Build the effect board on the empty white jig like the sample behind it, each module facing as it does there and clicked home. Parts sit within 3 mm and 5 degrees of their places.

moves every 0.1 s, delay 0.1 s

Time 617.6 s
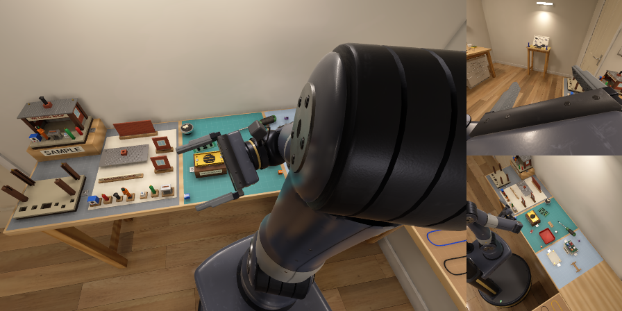C553 R478594307407507463464461584110e523527274 E476552

hold
B501496498
B504487492
B508475483
B512463476
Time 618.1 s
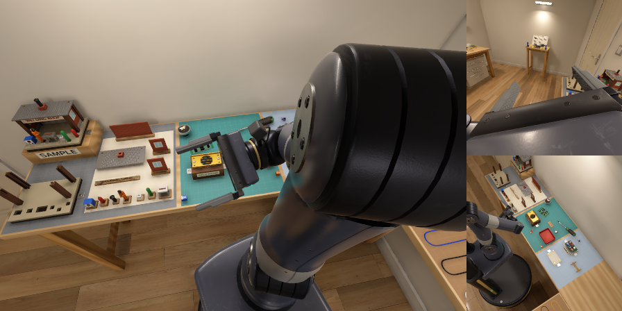C552 R478594307407507463464461584110e523526274 E476552

R502500502 B515453470
B517445465
B518441462
B518440461
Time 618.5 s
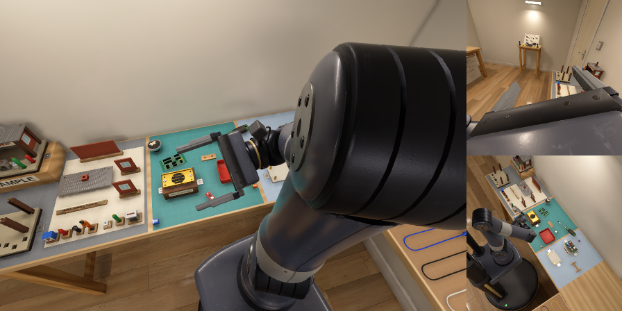C553 R478594307407507463464461584110e521526272 E476552

B517443463
B516446465
B514454470
B511465476
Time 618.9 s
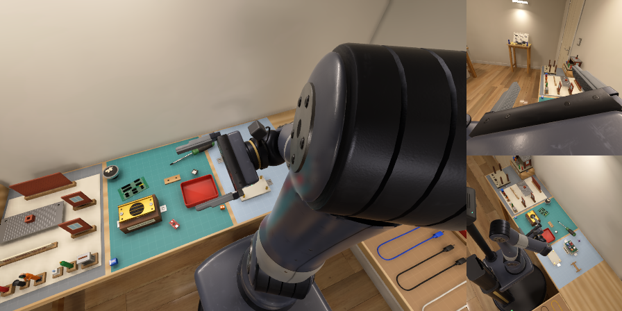C553 R478594307407506463464461584110e521527272 E476552

B508476484
B504488492
hold
hold
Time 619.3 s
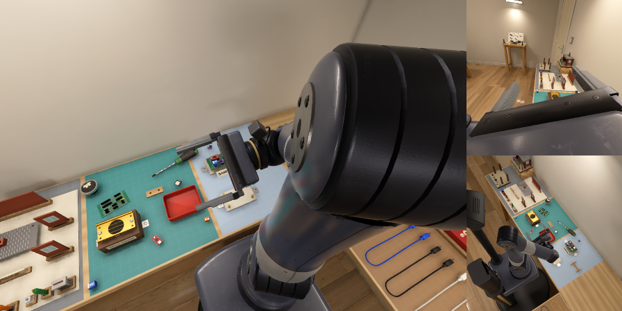C553 R478594307407506463464461584110e523527274 E476552

hold
hold
hold
E512502
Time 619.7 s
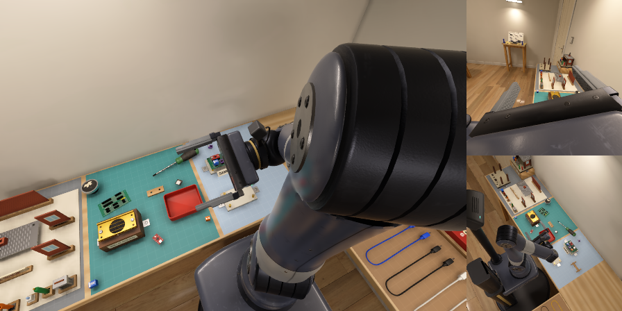C553 R478594307407507463464461584110e523527274 E476552

E539507
E572514
E601520
E614522
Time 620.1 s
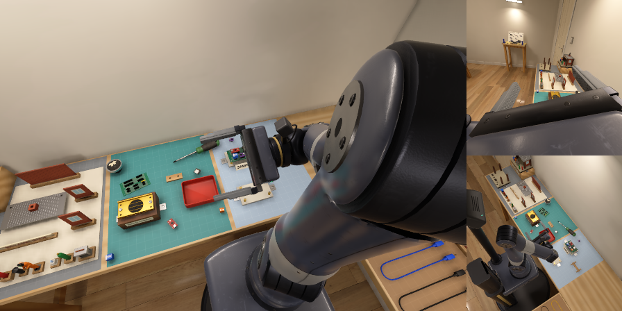C555 R492594311402507481480461590110e531526270 E487554

E607521
E582516
hold
hold
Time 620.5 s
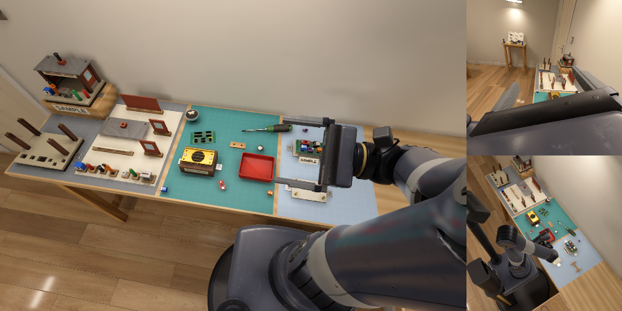C559 R525592308403507524519461590110e543525255 E511559

hold
hold
hold
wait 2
R497501503499497498500
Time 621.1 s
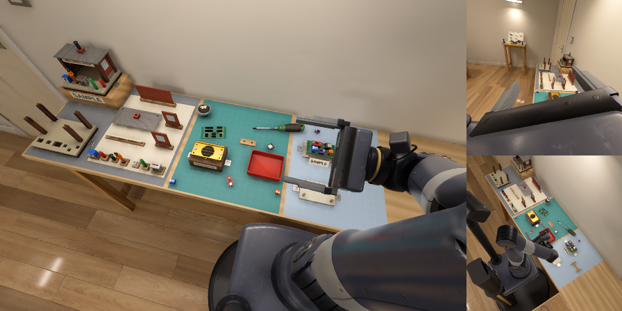C560 R528592307404507528523461589110e544524253 E514560

R493503508499493496500
R488507515497488494500
R483512523494485492464
R477519532492485489500
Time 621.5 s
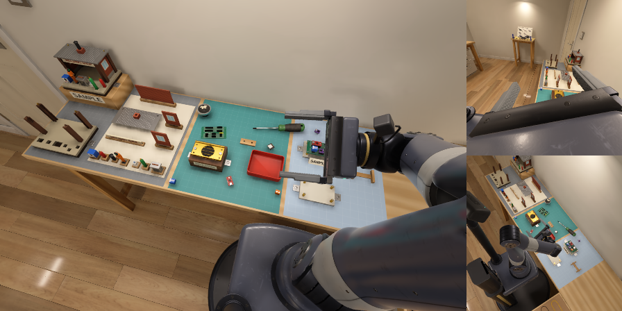C560 R524595312402514514508463593108e546524256 E514560

R473526539491487487500
R472531543491490487500
R473533543491494487500
R473535542492497487500
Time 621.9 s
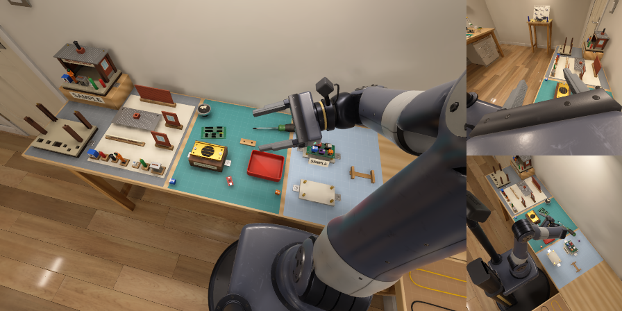C560 R513606329406533493484476596074e551526273 E514560

R473537542493500487500
R475538541494502488500
R476538541495503489500
R476540541496504489500
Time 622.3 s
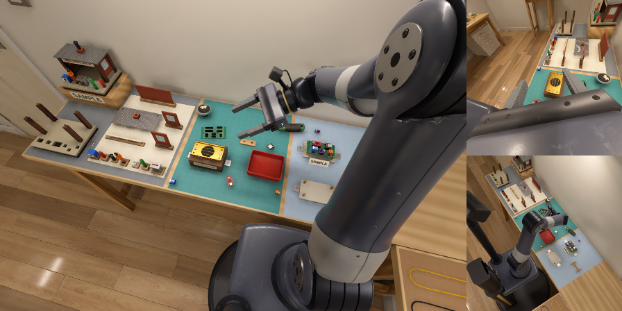C560 R501623346414549487480490597074e549533292 E514560

R476542541497506489500
R477541539498507490500
R477542539499507490500
R478543539499507491500
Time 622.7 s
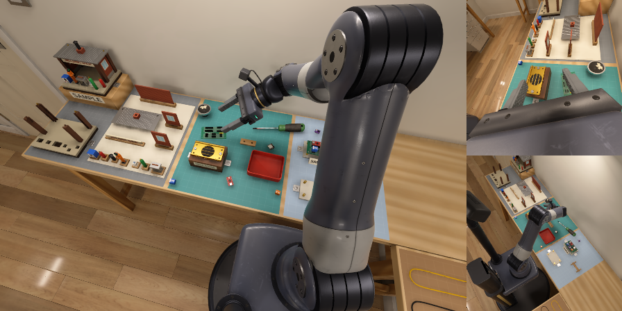C560 R491641364421561490486498599074e542542309 E514560

R479543538499508492500
R482539532500508493500
R486533526501507494500
R492524517
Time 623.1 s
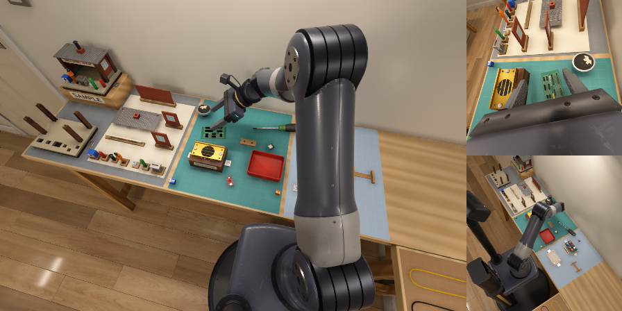C560 R483657378428569496495500600074e534555321 E514560

R496517510500503498500
R499508504
hold
hold
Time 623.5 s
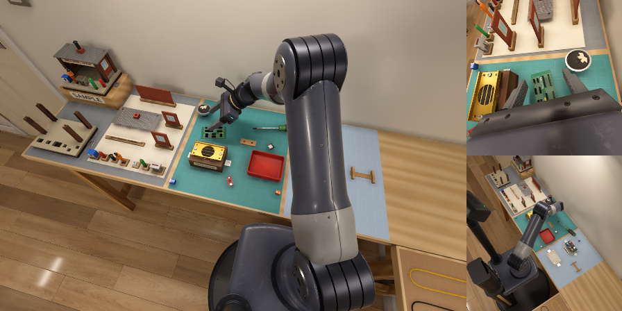C560 R480665383431572499499500600074e531561326 E514560

hold
hold
R502499498
R502498498
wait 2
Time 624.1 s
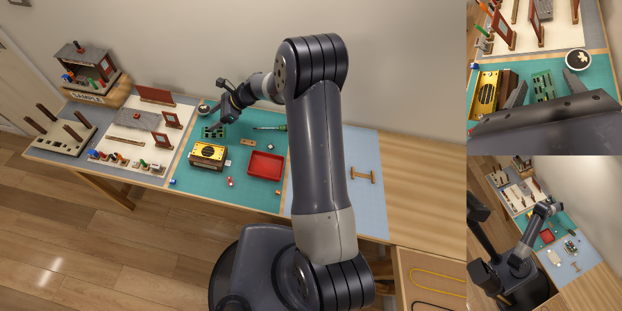C560 R480665383431572500499500600074e532561326 E514560

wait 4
R500503494
R500507490
R500512490500499500500
R500516493500499500490
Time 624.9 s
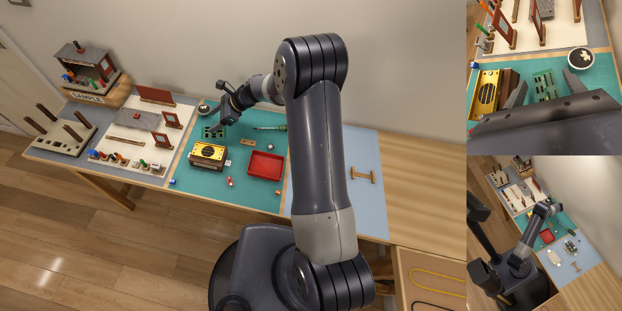C560 R480667381431572500499500600074e531561325 E514560

R500519495
R501519497500500500488
R501514499
R501508499
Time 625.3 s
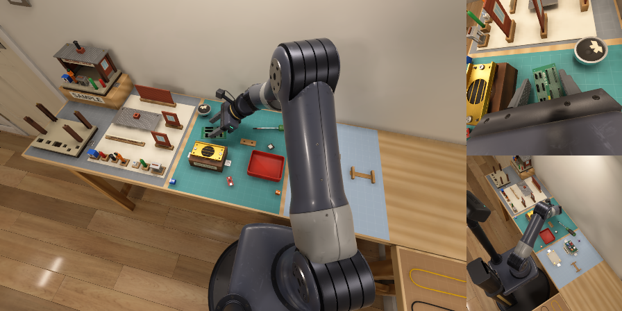C560 R480674379431572499498500600058e530565328 E514560

R501503499
hold
hold
hold
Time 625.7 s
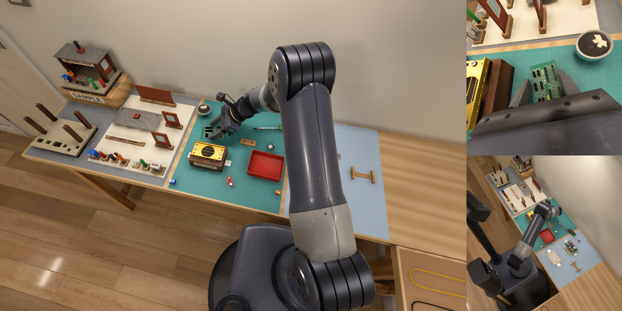C560 R480677379431572499498500600058e530567329 E514560

R500499499500500500460
R500499499500500500460
R501499499500500500460
R501499499500500500460
R501499499500500500490
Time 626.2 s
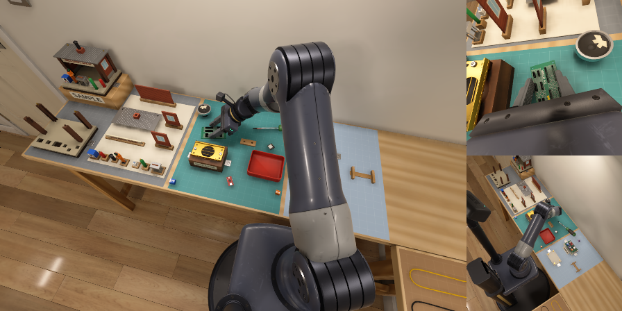C560 R480677379431572499498500600046e530567329 E514560

R501499499500500500490
R501499499500500500490
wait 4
R500490499502500501500
R501478499503500501500
R505466496504500500500
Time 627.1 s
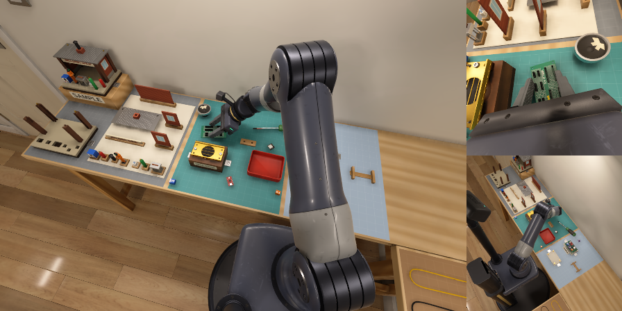C560 R480675379430572500498499600046e530566329 E514560

R511459491505499500500
R526464478505497499500
R540473466504495497500
R548483460502495496500
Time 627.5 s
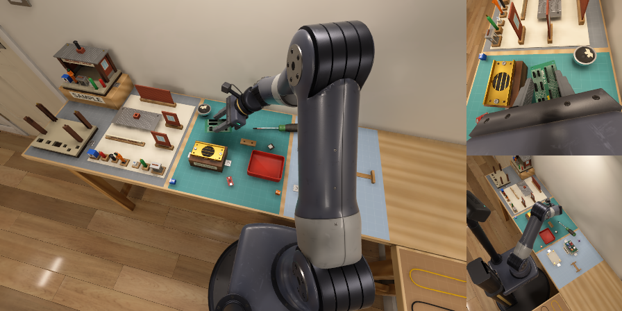C560 R488659373431572503496491600046e535553319 E514560

R551491458500495495500
R552497458499496495500
R552499457499497496500
R551500457499499497500
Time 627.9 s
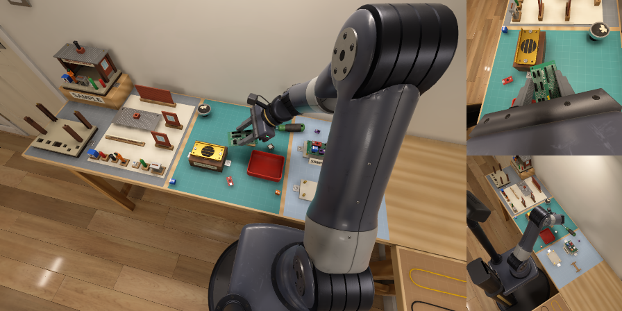C560 R509656355436576500489491599046e545542308 E514560

R552500457498500497500
R551501458498501497500
R553502457498503498500
R552502458498505499500
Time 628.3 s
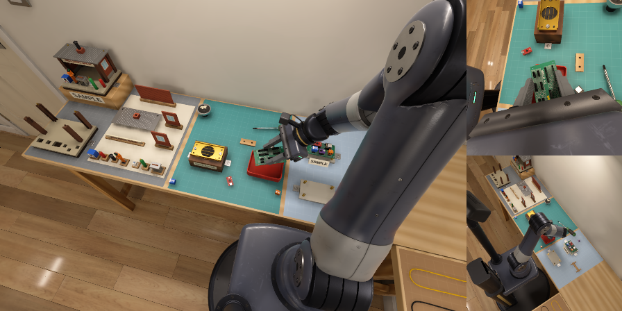C560 R531655337438579499490493599046e555536298 E514560

R551502458498507500500
R552503458499509500500
R552504459499511500500
R552507460499512501500
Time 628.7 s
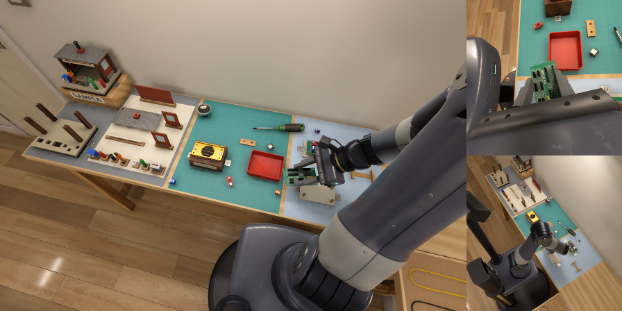C560 R552656319438578506502494600046e567534288 E514560

R550510461499513502500
R542515466498512503500
R533519473498509505500
R519520484497505505500
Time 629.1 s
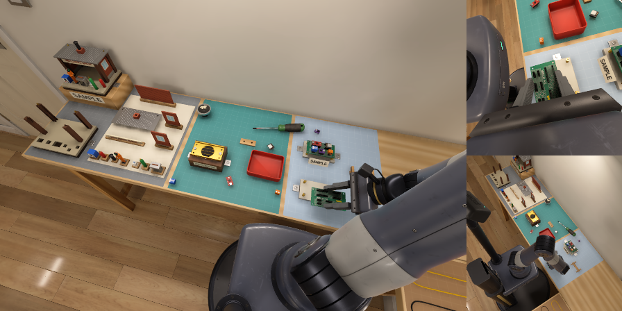C560 R571661304436575516520496598046e582536280 E514560

R508518493497502505500
R501510499
hold
hold
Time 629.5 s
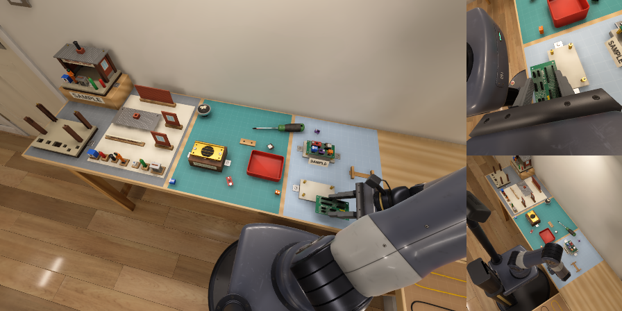C560 R574667301432572516523500597046e593543281 E514560

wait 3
R500501500
R499501500
hold
hold
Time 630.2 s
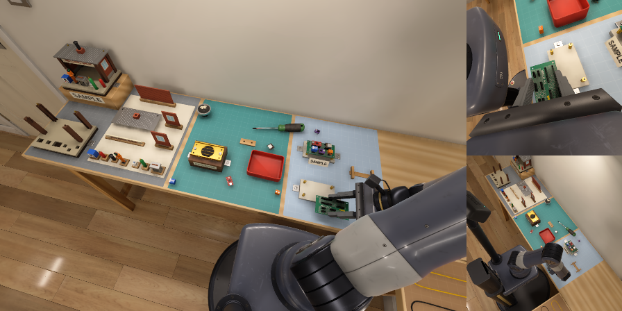C560 R574667302432572516523500597046e593543281 E514560

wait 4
R496497509
R492496519
R488497527
R487499530500500500500
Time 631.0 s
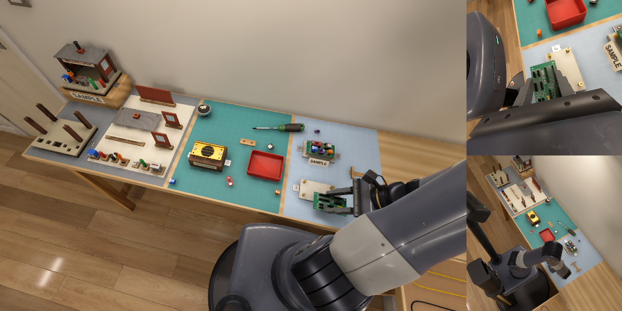C560 R572666305432572516523500597046e591543283 E514560

R489501525
R493503517
R497503509
R498503503
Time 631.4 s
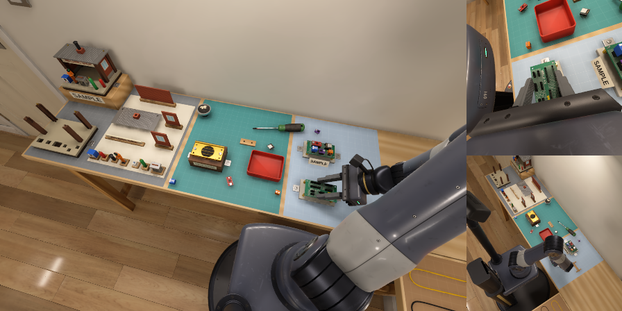C560 R568667316433572516523500597046e588543290 E514560

R499503500
R500503499
R501503500
R500504500
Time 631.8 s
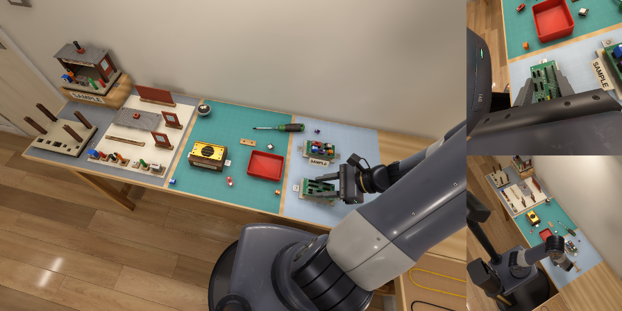C560 R567668317432572516523500597046e588545292 E514560

R500506500
R500508499
hold
hold
